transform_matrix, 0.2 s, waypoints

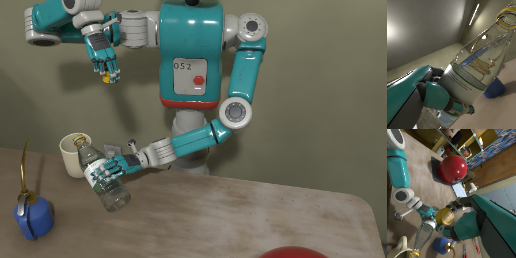R 267 -168 314, 0 0 -100, 82 58 0, 27, tips 10 11 82, 16 48 83, 4 47 83, -6 28 40, -14 26 36. L 359 -193 94, 43 -75 -50, -49 27 -83, 54, tips 11 4 82, 14 -61 84, 2 -60 83, -9 -60 81, -19 -60 72. Camera 946 29 739, -77 -2 -64, -4 100 3
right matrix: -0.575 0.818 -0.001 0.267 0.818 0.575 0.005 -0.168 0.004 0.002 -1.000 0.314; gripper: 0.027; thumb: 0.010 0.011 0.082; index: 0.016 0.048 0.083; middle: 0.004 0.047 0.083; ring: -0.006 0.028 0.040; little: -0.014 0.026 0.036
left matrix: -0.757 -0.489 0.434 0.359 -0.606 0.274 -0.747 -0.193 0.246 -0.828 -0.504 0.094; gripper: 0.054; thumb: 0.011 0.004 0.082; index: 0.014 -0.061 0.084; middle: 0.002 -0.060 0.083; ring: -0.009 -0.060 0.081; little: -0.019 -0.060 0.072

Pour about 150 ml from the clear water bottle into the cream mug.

right matrix: -0.575 0.818 -0.001 0.266 0.818 0.575 0.005 -0.168 0.004 0.002 -1.000 0.314; gripper: 0.012; thumb: 0.011 0.018 0.081; index: 0.015 0.046 0.083; middle: 0.004 0.043 0.081; ring: -0.006 0.027 0.040
left matrix: -0.766 -0.457 0.453 0.360 -0.612 0.301 -0.731 -0.192 0.198 -0.837 -0.510 0.100; gripper: 0.040; thumb: 0.011 -0.032 0.081; index: 0.014 -0.046 0.084; middle: 0.003 -0.049 0.082; ring: -0.009 -0.055 0.081; little: -0.018 -0.058 0.072
